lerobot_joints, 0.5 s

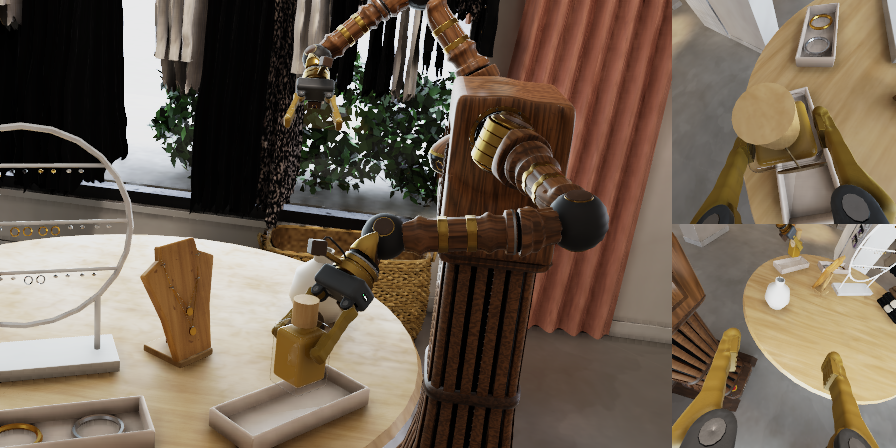R joints 147 10 13 103 48 -59 59, 442 -46 303, -12 81 -57, 99 12 -3, 100. L joints 107 113 64 109 35 53 68, 339 709 127, 48 59 -65, 77 -64 0, 69. Torso joints 388. Camera 213 1826 674, 8 -95 -31, -99 -11 9
{"right_j1.pos": 147.4, "right_j2.pos": 9.8, "right_j3.pos": 12.7, "right_j4.pos": 102.9, "right_j5.pos": 48.3, "right_j6.pos": -59.3, "right_j7.pos": 58.8, "right_grip.pos": 100, "left_j1.pos": 107.0, "left_j2.pos": 112.9, "left_j3.pos": 63.5, "left_j4.pos": 108.7, "left_j5.pos": 34.9, "left_j6.pos": 53.2, "left_j7.pos": 67.5, "left_grip.pos": 69, "t1.pos": 387.8}

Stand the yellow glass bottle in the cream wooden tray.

{"right_j1.pos": 147.4, "right_j2.pos": 9.8, "right_j3.pos": 12.7, "right_j4.pos": 103.1, "right_j5.pos": 48.3, "right_j6.pos": -59.3, "right_j7.pos": 58.8, "right_grip.pos": 100, "left_j1.pos": 107.5, "left_j2.pos": 109.9, "left_j3.pos": 56.6, "left_j4.pos": 106.5, "left_j5.pos": 29.3, "left_j6.pos": 50.9, "left_j7.pos": 75.7, "left_grip.pos": 60, "t1.pos": 387.9}
